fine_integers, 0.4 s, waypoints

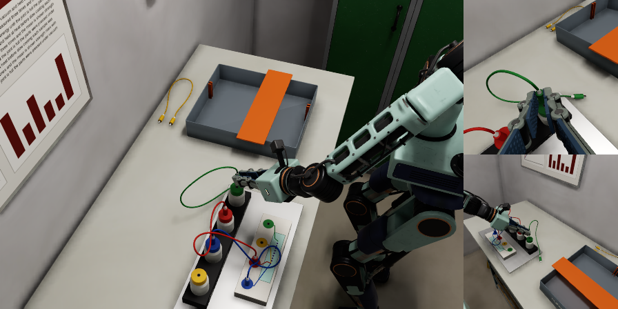R 448 325 153, 71 -33 -62, -43 -90 0, 11. Base. Camera 218 1066 1105, 22 -63 -74, -94 -33 0
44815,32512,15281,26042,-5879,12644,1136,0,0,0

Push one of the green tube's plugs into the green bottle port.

44831,32469,13938,26041,-5884,12641,0,1,15,0
